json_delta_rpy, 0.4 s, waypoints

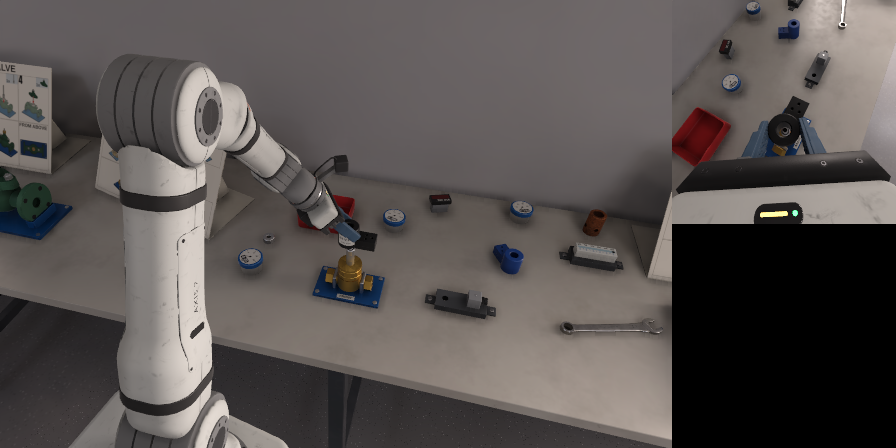R 564 -27 187, 40 -46 -79, -75 -66 1, 42. Base. Camera -113 -298 849, 68 30 -67, 41 -91 1

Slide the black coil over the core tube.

{"arm": {"position": {"x": 4.5, "y": -4.4, "z": -30.9}, "rotation": {"roll": -0.3, "pitch": -0.3, "yaw": 0.0}, "grip": 0.29}, "base": {"forward": 0.5, "left": 0.0, "turn_left": 0.0}}
